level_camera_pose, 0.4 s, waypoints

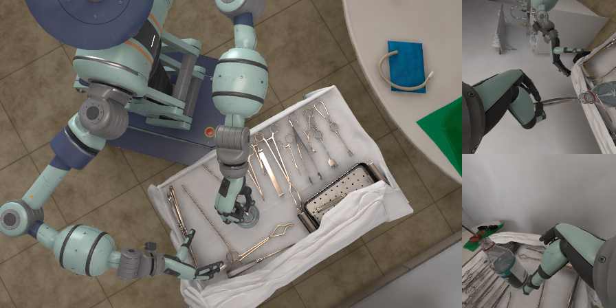R -72 1336 -155, 59 63 51, 65 0 -76, 96, tips 15 -12 123, 21 106 124, 4 106 125, -13 107 122. L 37 1156 -54, 57 63 -53, 66 4 75, 0, tips 18 -35 106, 19 -54 108, 7 -45 63, -10 -43 55. Camera 1525, 0 100 8, 100 0 0
R482834211559563551565500424096t500500500i500500500m500500500r500500500 L509789236557563447566504575000t500500500i500500500m500500500r500500500

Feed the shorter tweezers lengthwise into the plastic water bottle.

L511805235557563447566503575000t500494497i500504497
